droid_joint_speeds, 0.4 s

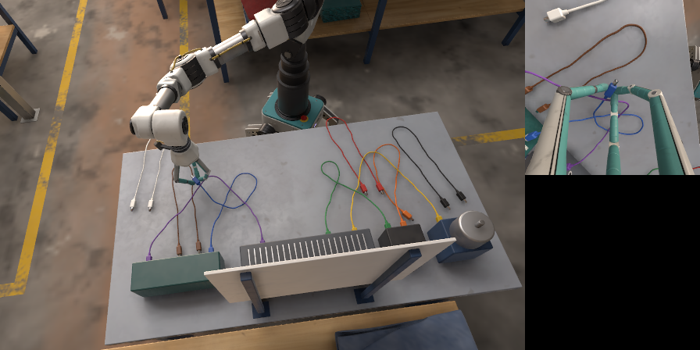R joints -59 44 104 79 -112 114 45, 11 -779 61, 0 -1 -100, 33 94 0, 9, tips 0 -15 199, 5 7 197, -5 7 197. Torso joints 218. Base. Camera 506 -1121 1039, -27 40 -87, 88 47 -6

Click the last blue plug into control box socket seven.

[-0.07, -0.11, 0.03, 0.34, 0.20, 0.08, -0.41, 1.00, 0.000, 0.000, 0.000, 0.000, 0.000, 0.000, 0.000, 0.000, 0.000, 0.003, 0.000, 0.000, 0.000]
